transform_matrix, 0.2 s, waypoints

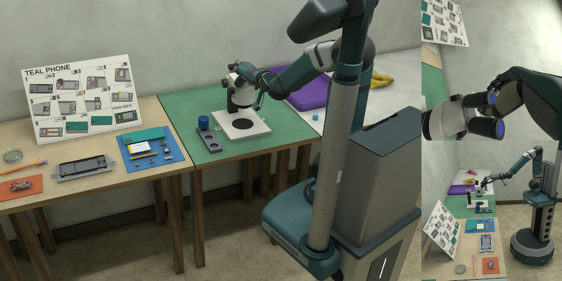R 561 -86 278, 70 -45 -56, 71 34 61, 38, tips 15 19 125, 22 72 125, 4 72 125. Base. Camera -525 818 947, 68 -47 -56, -58 -82 -2
matrix: 0.087 0.712 0.696 0.561 0.825 0.341 -0.452 -0.086 -0.559 0.614 -0.558 0.278; gripper: 0.038; thumb: 0.015 0.019 0.125; index: 0.022 0.072 0.125; middle: 0.004 0.072 0.125
base: 0.000 0.000 0.000

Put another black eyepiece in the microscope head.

matrix: 0.084 0.716 0.693 0.549 0.828 0.337 -0.448 -0.081 -0.554 0.611 -0.565 0.289; gripper: 0.057; thumb: 0.015 0.010 0.125; index: 0.022 0.082 0.125; middle: 0.004 0.082 0.125
